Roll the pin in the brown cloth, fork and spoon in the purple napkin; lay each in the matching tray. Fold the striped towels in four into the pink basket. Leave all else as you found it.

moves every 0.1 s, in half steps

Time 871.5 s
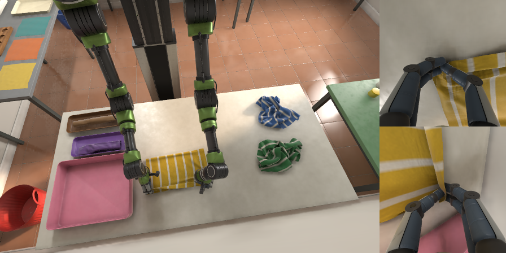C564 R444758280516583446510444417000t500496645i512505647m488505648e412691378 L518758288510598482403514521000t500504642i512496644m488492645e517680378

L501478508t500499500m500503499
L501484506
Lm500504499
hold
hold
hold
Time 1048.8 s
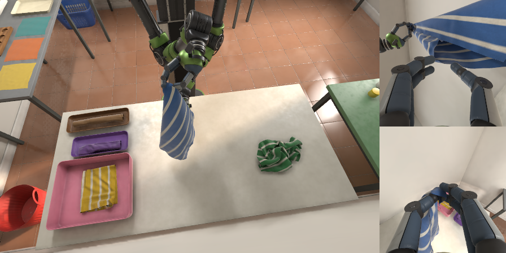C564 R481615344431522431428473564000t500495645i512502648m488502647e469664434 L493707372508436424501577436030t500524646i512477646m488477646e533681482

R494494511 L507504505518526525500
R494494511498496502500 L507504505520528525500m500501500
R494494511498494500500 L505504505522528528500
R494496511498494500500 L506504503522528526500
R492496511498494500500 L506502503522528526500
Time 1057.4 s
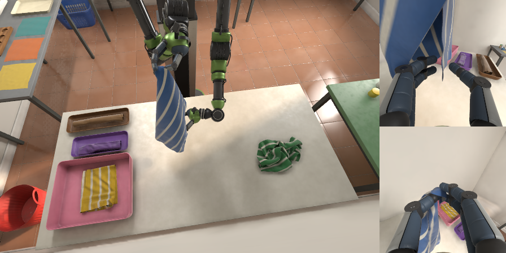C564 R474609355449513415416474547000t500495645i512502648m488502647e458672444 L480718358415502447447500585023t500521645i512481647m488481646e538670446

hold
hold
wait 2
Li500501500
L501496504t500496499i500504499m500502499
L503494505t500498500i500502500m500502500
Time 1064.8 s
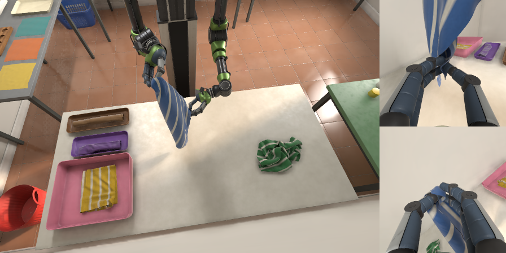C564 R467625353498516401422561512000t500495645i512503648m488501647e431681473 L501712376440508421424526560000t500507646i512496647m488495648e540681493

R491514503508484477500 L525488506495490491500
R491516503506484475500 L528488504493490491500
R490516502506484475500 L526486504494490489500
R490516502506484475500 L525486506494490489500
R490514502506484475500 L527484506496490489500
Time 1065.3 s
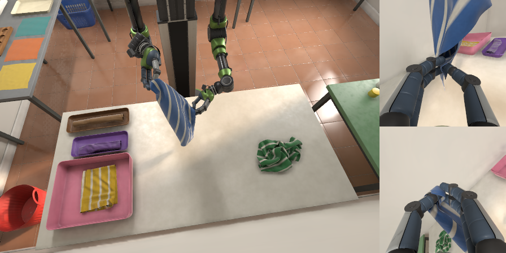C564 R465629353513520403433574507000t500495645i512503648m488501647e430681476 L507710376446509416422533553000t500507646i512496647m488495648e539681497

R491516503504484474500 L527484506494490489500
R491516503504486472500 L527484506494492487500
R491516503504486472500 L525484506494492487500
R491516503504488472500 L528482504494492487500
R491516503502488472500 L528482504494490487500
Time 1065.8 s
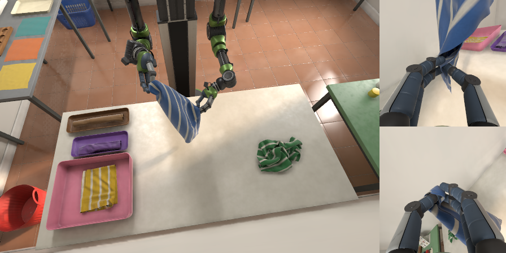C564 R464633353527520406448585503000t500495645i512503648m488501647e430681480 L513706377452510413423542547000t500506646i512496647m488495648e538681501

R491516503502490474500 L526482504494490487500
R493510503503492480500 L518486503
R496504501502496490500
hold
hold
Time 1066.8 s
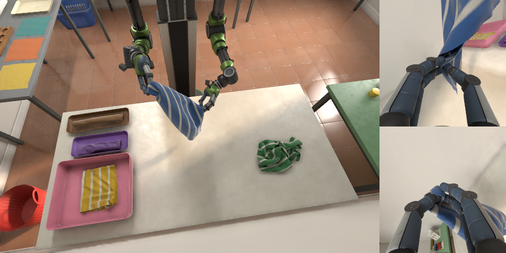C564 R463635353534517408459591502000t500495645i512503648m488501647e430681481 L517704377457510410423548543000t500506646i512496647m488495648e537680504

R503498505
hold
hold
hold
hold
R495504503502496490500 L508492503499498496500
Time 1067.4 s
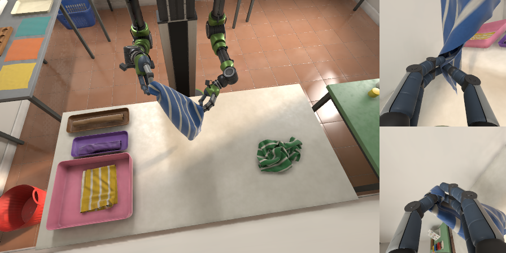C564 R463635354534517408459591502000t500495645i512503648m488501647e430681482 L517704377457510410423548543000t500506646i512496647m488495648e537680504

R493510503503494482500 L518486503496496489500
R491516503504492476500 L526482504494492487500
R491518505504494476500 L528480504494492485500
R493518505504494476500 L526480504494492485500
R493518505503496478500 L526478504494492485500
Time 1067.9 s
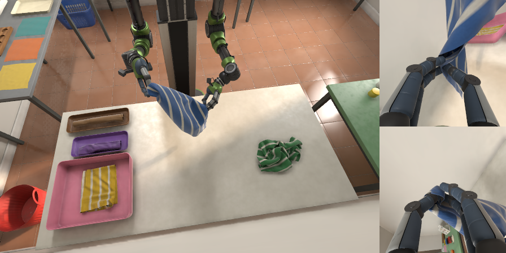C564 R462638354541513410474597503000t500495645i512503648m488501647e430681484 L522701378462511408427557537000t500506646i512497647m488495648e536680506

R493518503503496480500 L528478504494492485500
R491520503505498483500 L528478504494492485500
R491518503504498486500 L528476504494492485500
R493518505506500489500 L528476504497492483500
R493520505505500493500 L528476504497492483500
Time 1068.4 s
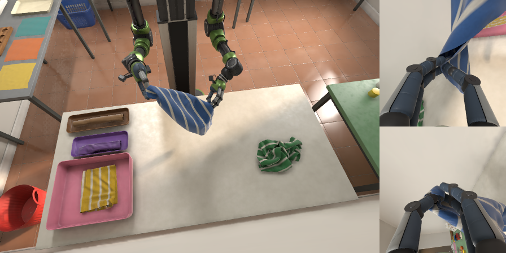C564 R461642354544512411484599505000t500495645i512503648m488501647e430681486 L527696378468511406431565531000t500506646i512497646m488495648e535680508

R493520505505500495500 L528476502497492483500
R491520505505500495500 L526476502496492485500
R491520505507498495500 L526474502496492485500
R491522505509496491500 L526474502497492483500
R493522505512494488500 L528472502497492481500
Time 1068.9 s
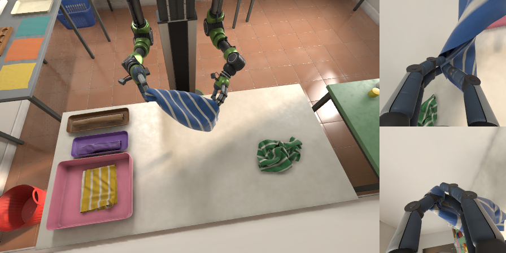C564 R459647354546514412489599510000t500495645i512503648m488501647e430680488 L534691378475513404438575526000t500506646i512497646m488495648e534679509

R491524505515492484500 L528470500497492481500
R491524507517490482500 L528468500497494481500
R489524506517488480500 L529466498497494481500
R491524507520486477500 L529466498499494482500
R491526507520486475500 L527466498499492480500
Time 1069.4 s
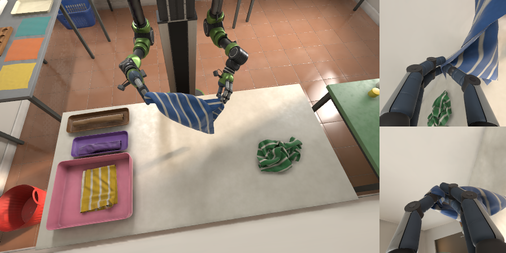C564 R457653355555518418502597522000t500495645i512503648m488501647e431680489 L540684377481514403448583522000t500506646i512497646m488495648e534680509

R491526507522484473500 L527464498499492480500
R489526506525484471500 L527464496499492480500
R489526506527482470500 L529462496499492480500
R489528506529482470500 L529462496499492480500
R491528507529482470500 L529460496499492480500
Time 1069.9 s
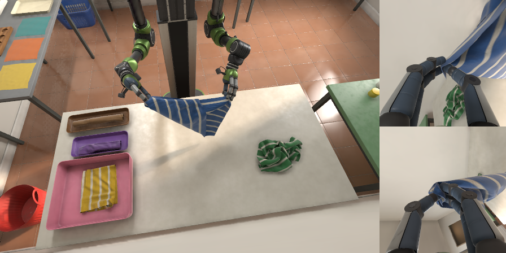C564 R456659357568519430518589541000t500495645i512503648m488501647e432680487 L546677376489516402460590519000t500506646i512497646m488495648e535680506

R489528506531482468500 L529460496499492480500
R491528507533482469500 L527458496499490480500
R489528506535482471500 L527460496499490480500
R491526507535484473500 L525462496501490482500
R491522507528488478500 L521468497500492486500
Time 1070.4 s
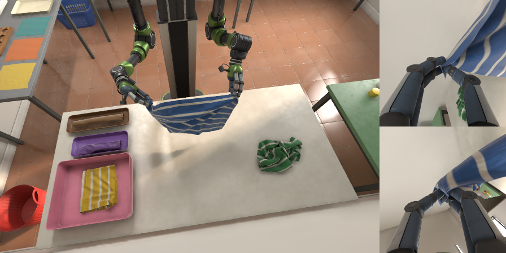C564 R454665358581518444529571564000t500495645i512503648m488501647e433681484 L552669375498517401472595517000t500506646i512497646m488495648e536681502

R495516505521492483500 L514476498500494490500
R497508504514496490500 L508486501499496494500
L504492503
hold
hold
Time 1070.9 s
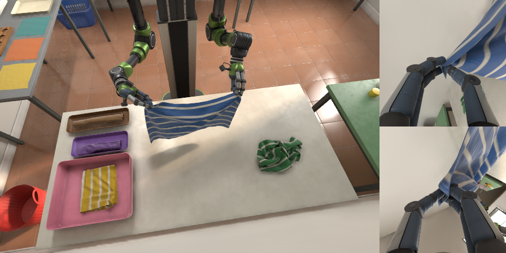C564 R454667358583517447531564570000t500495645i512503648m488501647e433681483 L554667374501516401475596516000t500506646i512497646m488495648e537681500

hold
hold
hold
hold
R499498504
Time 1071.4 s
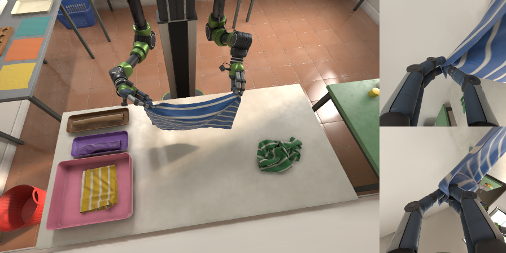C564 R454667358583517447531564570000t500495645i512503648m488501647e433681483 L554667374501516401475596516000t500506646i512497646m488495648e537681500

hold
hold
hold
hold
hold
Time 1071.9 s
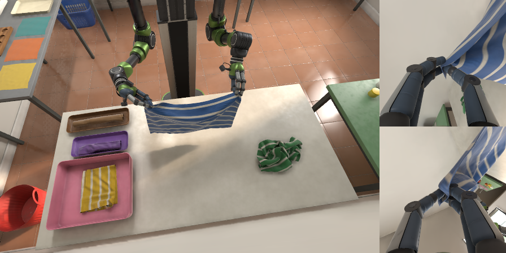C564 R454667358583517447531564570000t500495645i512503648m488501647e433681483 L554667374501516401475596516000t500506646i512497646m488495648e537681500

hold
hold
hold
hold
hold
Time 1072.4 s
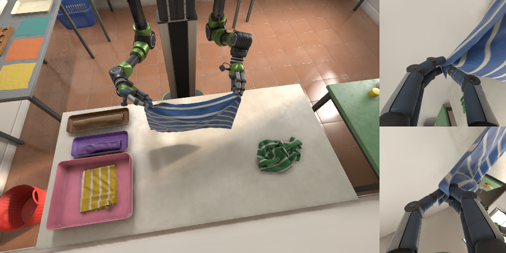C564 R454667358583517447531564570000t500495645i512503648m488501647e433681483 L554667374501516401475596516000t500506646i512497646m488495648e537681500

hold
hold
hold
hold
hold
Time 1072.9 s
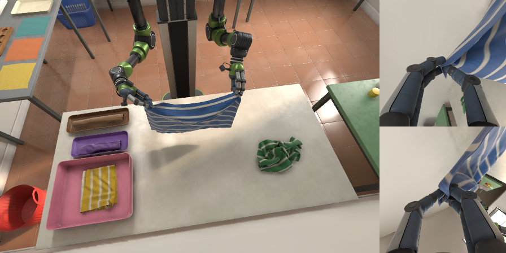C564 R454667358583517447531564570000t500495645i512503648m488501647e433681483 L554667374501516401475596516000t500506646i512497646m488495648e537681500

hold
hold
hold
hold
hold
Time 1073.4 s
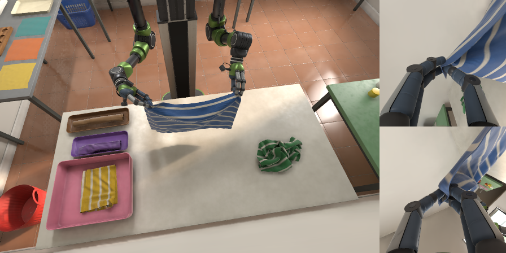C564 R454667358583517447531564570000t500495645i512503648m488501647e433681483 L554667374501516401475596516000t500506646i512497646m488495648e537681500

hold
hold
hold
hold
hold
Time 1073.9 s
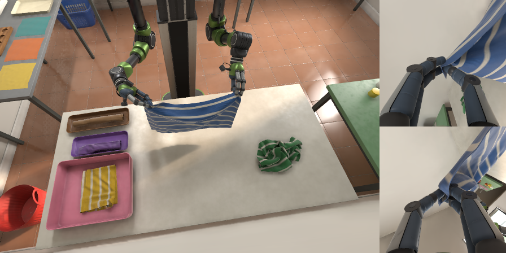C564 R454667358583517447531564570000t500495645i512503648m488501647e433681483 L554667374501516401475596516000t500506646i512497646m488495648e537681500

hold
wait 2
R500500502500498500500
R498500502502492500500 L504498503
R494498499504484501500 L508498501502500500500
R492498499506480499500 L510498502
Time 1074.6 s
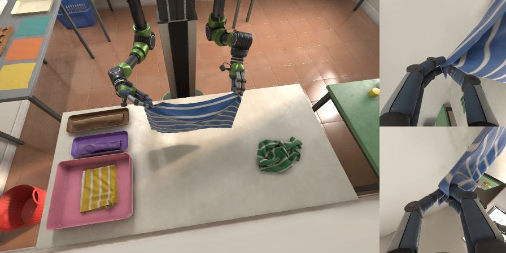C564 R453667358585518450528564572000t500495645i512503648m488501647e432681481 L554667374501517401475596516000t500506646i512497646m488495648e537681500

R490498496506478499500 L510498502
R490500498508476501500 L510500502
R490498498508476501500 L512500504
R492498501510476502500 L512500504
R492498499510476502500 L512498504
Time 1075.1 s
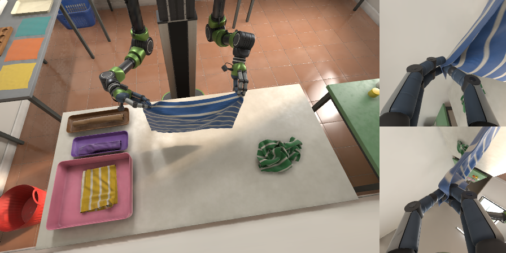C564 R452667358592520466516559579000t500495645i512503648m488501647e430681471 L557667374501517402475595517000t500506646i512497646m488495648e537681499

R494498499508482501500
hold
hold
hold
hold
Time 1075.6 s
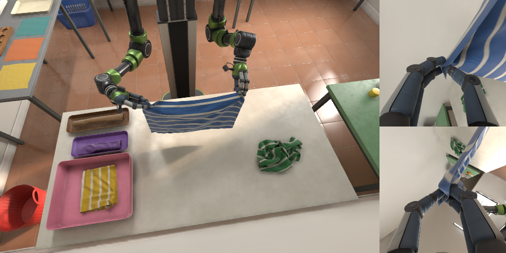C564 R451667357594522475509557582000t500495645i512503648m488501647e428681466 L557667374501517402475595517000t500506646i512497646m488495648e537681498

hold
hold
hold
L502500502
R498498502 L504498503
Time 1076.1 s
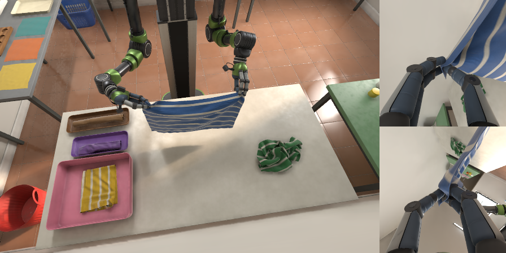C564 R451667357594522474509557582000t500495645i512503648m488501647e428681466 L558667374501517402475595517000t500506646i512497646m488495648e537681498

R495498503 L506498503
R493498503 L506498503
R494498501 L506500503
R494498501 L505500505
R494500501 L505498505
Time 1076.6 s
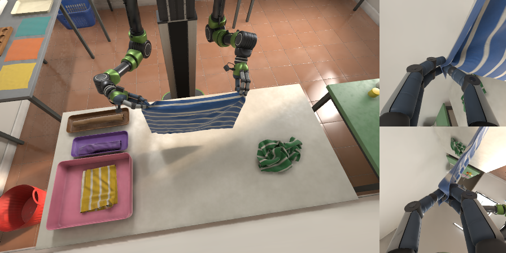C564 R450667357594522474509557582000t500495645i512503648m488501647e428681466 L559667374501517402475595517000t500506646i512497646m488495648e537681498

R494500501 L505498505
L506498503
R495498503 L506498503
R493498503 L508500503
R494498501
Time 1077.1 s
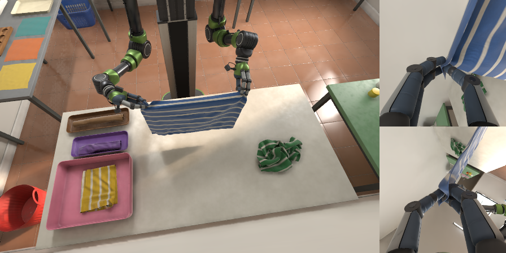C564 R449667357594522475509557582000t500495645i512503648m488501647e427681465 L560667375501517402475595517000t500506646i512497646m488495648e537681498

R494498501 L508498503
R494498501 L506498503
L506498503
hold
R500498502 L500498502
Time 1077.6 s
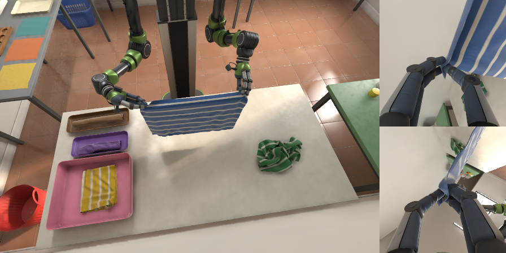C564 R448667357594522475509557582000t500495645i512503648m488501647e427681465 L561667375501517401475595517000t500506646i512497646m488495648e537681498

hold
hold
hold
hold
hold
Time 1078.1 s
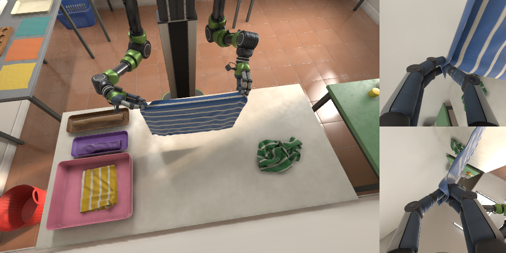C564 R448667357594522475509557582000t500495645i512503648m488501647e427681465 L560667375501517402475595517000t500506646i512497646m488495648e537681498

hold
hold
hold
hold
hold
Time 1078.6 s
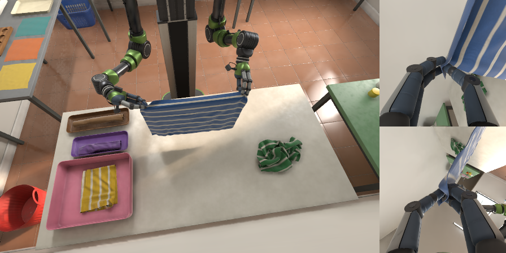C564 R448667357594522475509557582000t500495645i512503648m488501647e427681465 L560667375501517402475595517000t500506646i512497646m488495648e537681498

hold
hold
hold
hold
hold
hold
